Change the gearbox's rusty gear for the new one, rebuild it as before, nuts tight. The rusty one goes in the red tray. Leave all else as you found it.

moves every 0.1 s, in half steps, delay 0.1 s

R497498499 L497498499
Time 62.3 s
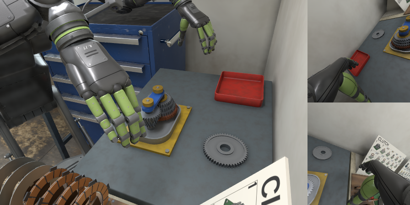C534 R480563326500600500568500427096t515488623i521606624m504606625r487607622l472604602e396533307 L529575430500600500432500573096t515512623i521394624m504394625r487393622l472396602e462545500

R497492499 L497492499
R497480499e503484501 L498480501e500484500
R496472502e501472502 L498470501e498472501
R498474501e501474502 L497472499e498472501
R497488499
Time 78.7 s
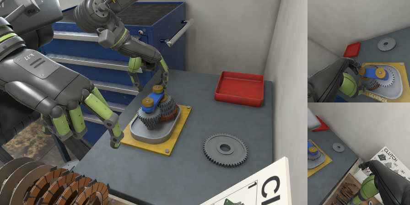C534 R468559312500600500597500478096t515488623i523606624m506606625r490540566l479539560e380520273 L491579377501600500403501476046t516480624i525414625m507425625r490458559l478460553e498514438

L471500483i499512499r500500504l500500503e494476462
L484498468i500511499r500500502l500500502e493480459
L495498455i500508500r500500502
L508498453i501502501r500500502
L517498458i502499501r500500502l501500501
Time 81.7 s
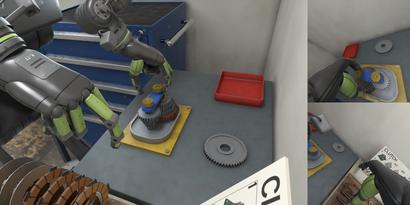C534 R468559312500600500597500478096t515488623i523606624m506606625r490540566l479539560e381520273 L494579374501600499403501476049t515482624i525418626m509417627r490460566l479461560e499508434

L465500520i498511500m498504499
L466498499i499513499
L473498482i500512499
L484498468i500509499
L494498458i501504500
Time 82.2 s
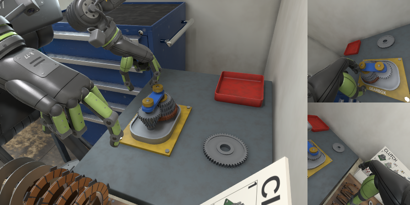C534 R467559312500600500597500478096t515488623i523606624m506606625r490540566l479539560e381520273 L487579377500600500403501475043t515483624i522426625m506423626r490460566l479461560e498509433

L505500457i501500500
L515498459i501496500
L527502469i501495500m502495501
L535502485i500495501m502492502e500492500
L533502508m502491502e505488513
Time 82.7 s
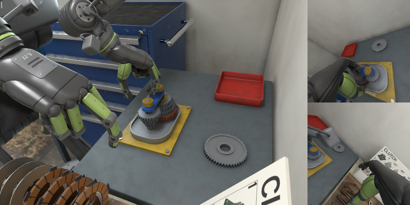C534 R467559312500600500597500478096t515488623i523606624m506606625r490540566l479539560e381520273 L488578366501600501403501476039t515482624i524427625m505430624r490460566l479461560e496510425

L527502527m502491502
L512500541m501494501
L501496551
L495498538m497500500
Lm498505500
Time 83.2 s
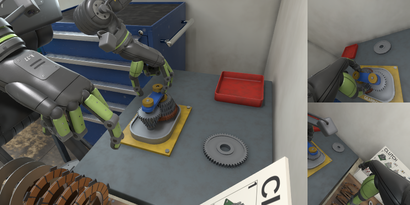C534 R468559312500600500597500478096t515488623i523606624m506606625r490540566l479539560e381520273 L494578371501600500403501476048t515482624i523424626m509416626r490460566l479461560e498508432

Li499503499m498505499
Li499504499m498506499
L494500505i499505499m499507498
Lm499507499
L493498508i499505500m500508499
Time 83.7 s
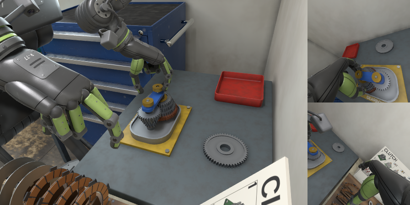C534 R468559312500600500597500478096t515488623i523606624m506606625r490540566l479539560e381520273 L494578373501600500403501476047t515483624i524421625m506419626r490460566l479461560e498508433

L486498521i498506500m500508499
L476500532
L468500530i498509499m500506499
L463500519i498513499m501500500
L464500500i499515498m500497500
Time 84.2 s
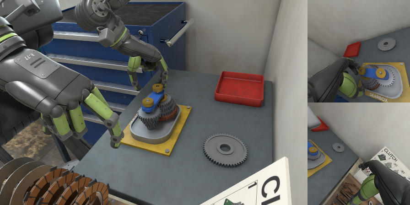C534 R468559312500600500597500478096t515488623i523606624m506606625r490540566l479539560e381520273 L491578378501600500403501476045t515483624i523416626m506428625r490460566l479461560e499508436

L470498481i500513498
L484498468m500497500
L495498460i501500500e490500463
L507498461i501494501e492492466
L516498461i501493502
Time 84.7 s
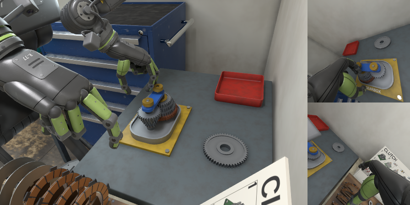C534 R467559312500600500597500478096t515488623i523606624m506606625r490540566l479539560e381520273 L486579373500600501403501475039t515482624i523432624m504425625r490460566l479461560e497510429

L527502469i501494501m502495502
L535504485m502491503
L533504508i500499500m502491503
L525502528m501493502
L509498540m500496501
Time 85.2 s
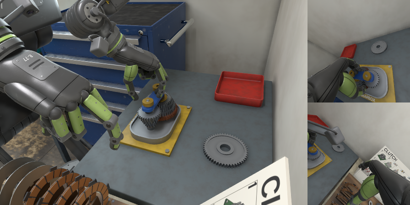C534 R468559311500600501597500478096t515488623i523606624m506606625r490540566l479539560e381520273 L492579366501600501403501476044t515482624i524424625m507423626r490460566l479461560e496509427

L499498546m499500500
L493498530m498504500
L495498512m499506499
Lm499506499
Li499505499m500506498
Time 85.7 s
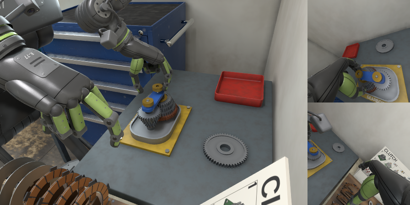C534 R468559312500600500597500478096t515488623i523606624m506606625r490540566l479539560e381520273 L494578373501600500403501476048t515483624i524420626m507419627r490460566l479461560e498508434

Li499506499m500506498
Lm500507498
Li499506499
Li499506500m500507499
Li499507500
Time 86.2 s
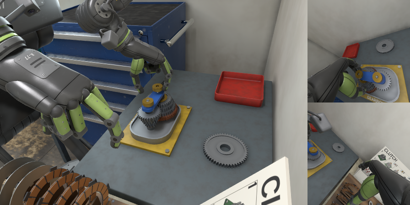C534 R468559312500600500597500478096t515488623i523606624m506606625r490540566l479539560e381520273 L494578373501600500403501476046t515483624i524421625m506421625r490460566l479461560e498508434

L494498501t500494500i499502500m500502499
L502500504t500489501i499500500m500501500
L512502505m500500499
L517502507t500490500
L517500507500498500500t500499499i500505500m500504500
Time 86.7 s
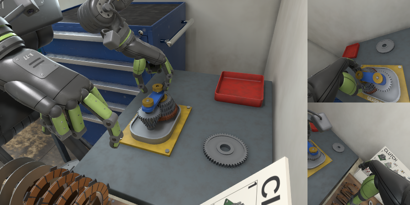C534 R467559312500600500597500478096t515488623i523606624m506606625r490540566l479539560e381520273 L495579374500600500403500476037t515474625i523422626m506422625r490460566l479461560e499508435

L512500505t501495498i500508499m500508499r500499498l500499498
Lt500502500i500511500m500511501r500500501l501500500
Lt500502500i500512500m500511500r500500501
Lt501500500i500499500m500499500r500500501l500500501
L499496503t501493498i500499499m500498499r500500498l500500499
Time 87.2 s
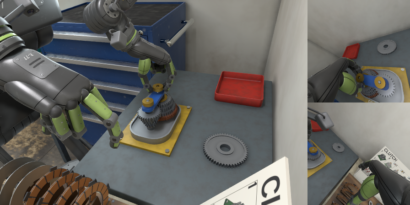C534 R467559312500600500597500478096t515488623i523606624m506606625r490540566l479539560e381520273 L498579374500600500403500475025t515473624i523433626m506433625r490460566l479461559e499508436

L499494503t501486496i500501498m500501498r500500497l500500497
L499492503t501481495i499508498m500508498r500500497l501500497
Lr500500497l501499497
L502494504m500505499r500500497
L502494504r500500497l500500498
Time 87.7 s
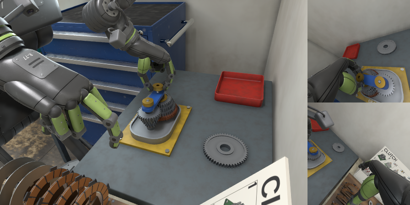C534 R467559312500600500597500478096t515488623i523606624m506606625r490540566l479539560e381520273 L497579374500600500403500475020t515469624i523433624m506434624r490460563l479461556e499508436

L502494504r500500497l500500498
Ll500500498e500492500
Lr500499497l500499498
hold
hold
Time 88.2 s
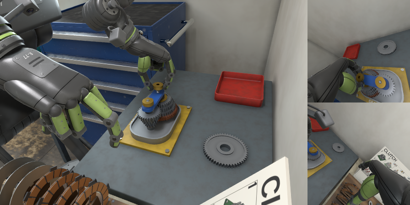C534 R468558312500600500597500478096t515488623i523606624m506606625r490540566l479539560e381519273 L498578374500600500403500475020t515469624i523434625m506434624r490460559l479460553e499507436

Lt502484495r500499499l500499499
Rt500506501i500491501m500493500 L502494504
Rt500512501i500485501m500488500 L501476506
Rt500512501i501486500m500488500 L500462513500502500500r499499499l500499499
Rt500513500i501489500m500488500 L498474544500508500500
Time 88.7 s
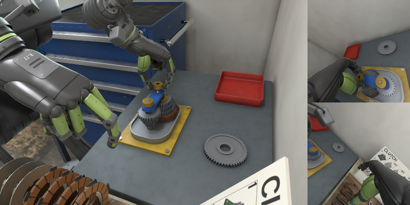C534 R468559312500600500597500478089t515494624i523596626m506600625r490540566l479539560e381519273 L498576374500600500403500475020t515469624i523433625m506434624r490458557l478459552e499506436

R499498507t500512500i500488500m500488500 L491498574499514498500t501491498i500504499m500503499r499499499e508490568
R505502520500508500500t500513500i500488500m500488500 L490520590499516498500e505494580
R514508536500516500500t500511500i500495500m500488500 L489532593500516500500t501490497i499505499m500504498
R523514549498524501500t500504500i500496500m500495500 L489536593501516502500t502488496i499506499m500505498r500499500
R528518560498530501500t500503500m500496500 L490538595501516502500t502486496i499507499m499506498
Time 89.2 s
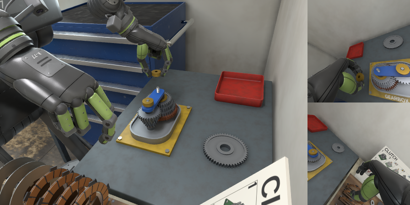C534 R469560316500600501596500472051t515513624i524578625m506581625r490540566l479539560e386523274 L496577393501600500401501487021t515469624i524432625m506433625r489458556l478458551e500504455

R531520565500532500500t500499500i500499500m500499500 L490538595500516500500i499508498e480510602
R530518568500532500500t501511499i499495500m500494499r500500499l500501498 L490540590500516500500t502485496i499509498m500507498
R528518569498534501500t500501500i500499500m500499500r500501500l500501500e601516552 L490552577500514500500e467534593
R528520569497534499500t500511499i500494500m500495499r500500499l500500499e599500553 L491564561500510500500e462554580
R531518565499534498500t499497500i500502500m501502500r500500501l500500501e593490556 L496568536500506500500e471554544
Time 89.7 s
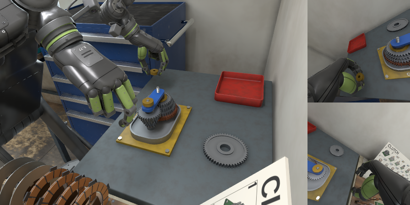C534 R477565333500600501584501445039t516520624i523574625m506574625r490540565l479539559e411532285 L493589416500600500400500502020t515468624i524433625m506433624r490457556l478458551e494509481

R530520563500532500500i500502500e589486560 L499562512t501487496i499507498m500506498e487542509
R530520563500532500500e583482566 L499544498t502486495i499508498e500526491
R528520564500532500500e578480570 L498524496t502485495m499507498e502514490
R527516562500532500500e570478572 L497508499e500506496
R524514555500530500500e557478568 Lt501490497i499505499m500505499e500502500
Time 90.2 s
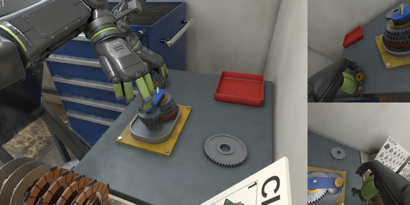C534 R486571350500600500563500422043t515518624i523576625m507576625r490540566l479539560e435528302 L493604421500600501400500505020t515468624i524433625m506433625r490457556l478458551e490519485

R518512545500524500500e543478554 Lt501488496i499506498m500505498
R513508529502516499500e527482536 L496502502500500500500t501487496i498508498m500506498
R505502513e513490516 Lt502485495m500507497
hold
hold
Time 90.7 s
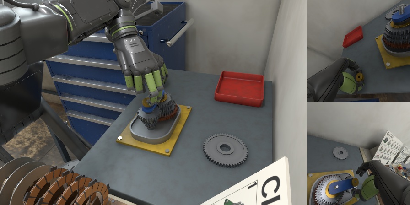C534 R491574361500600500547500412043t515518624i523576625m507576625r490540566l479539560e445523314 L493604421500600500400500505020t516468624i524433625m506433625r490457556l478458551e490519486

Li499509498
hold
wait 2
R496496497
hold
hold
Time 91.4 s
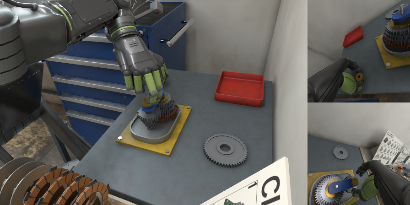C534 R490574361500600500547500412043t515518624i523576625m507576625r490540566l479539560e445523314 L493604421501600500400501505020t516468624i524433625m506433624r490457556l478458551e490519486

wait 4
R499508498t500512500i500488500m500489500
R498516496e503492501
R498518496t500511500i500488500m500488500e503490501
R498512496499502498500t500503500m500495500e504492503
R497508499t501499500i500499500m499500500
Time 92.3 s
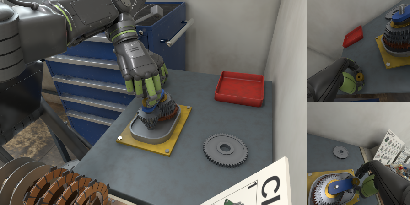C534 R490577360500600500547500412022t514528624i524564626m507565625r490540566l479539560e445522314 L493604421501600500400501505020t516468624i524433625m506433624r490457556l478458551e490519486

Rt501507498i500497499m499499499r500500499l500500499
Rt501509498m500498499r500500497l500500498
Rt501511498i499495499m500495499l501500497
Rt501512497i499494498r500500497
Rt501513497m500494498r500500497l500500498
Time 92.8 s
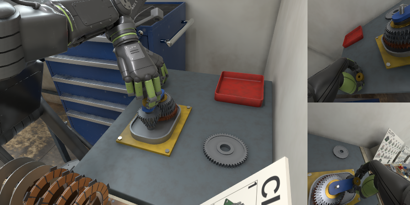C534 R490578360500600500547500412021t515527624i524563626m506565625r490540564l479539558e445521314 L493604421501600500400501505020t516468624i524433625m506433624r490457556l478458551e490519486

Rt501514496i499493498r500501498l500501498
Rt501515496m500494498r500501498
Rt501516496i499493498r500501498l500501498
Rt501517495i498492497m500493497
Rt501518494i498491497m500492497
Rt501519494r500501499
Rt501520494i499490497m499491497l500500499 Lt500485495m500506498
R496500497500492500500t501521493r500501499
R499500498500462500500t501522493i498489497r500500499e496460475
